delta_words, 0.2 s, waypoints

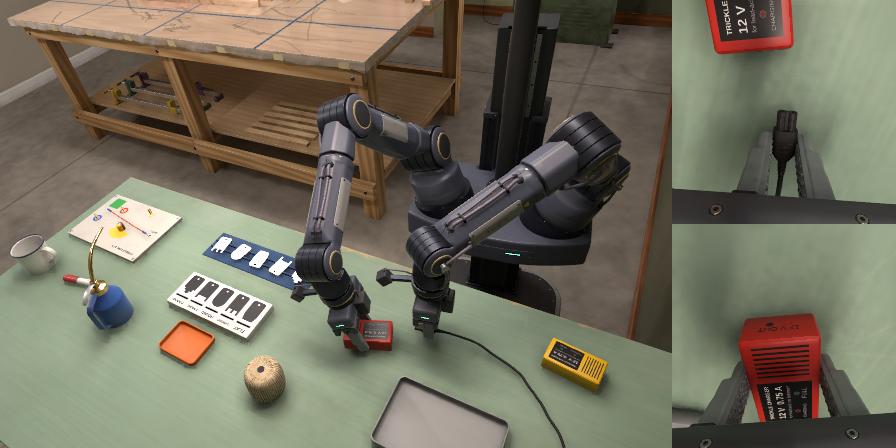R -49 841 578, 29 96 -4, 14 0 99, 54. L 86 831 573, 0 100 0, 31 0 95, 19. Camera 1667, -9 67 74, 99 13 0

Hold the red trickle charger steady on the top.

R down 1 tipaway 0 open 26 L right 0 close 18
